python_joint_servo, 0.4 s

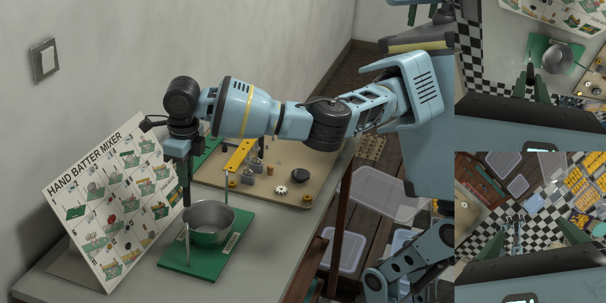R joints 11 126 26 117 126 -83 37, 383 -347 346, 0 0 -100, 0 -100 0, 110. L joints 82 107 -53 60 -85 101 -16, 193 805 284, 1 -1 -100, 47 -88 1, 17. Torso joints 442. Base. Camera -730 1453 1067, 65 -54 -53, -64 -77 1
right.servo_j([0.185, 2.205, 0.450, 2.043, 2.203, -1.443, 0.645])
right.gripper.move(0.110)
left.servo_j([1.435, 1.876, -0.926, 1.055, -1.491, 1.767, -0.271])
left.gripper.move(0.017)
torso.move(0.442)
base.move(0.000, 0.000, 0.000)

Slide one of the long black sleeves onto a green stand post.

left.servo_j([1.442, 1.879, -0.965, 1.067, -1.476, 1.736, -0.265])
left.gripper.move(0.009)
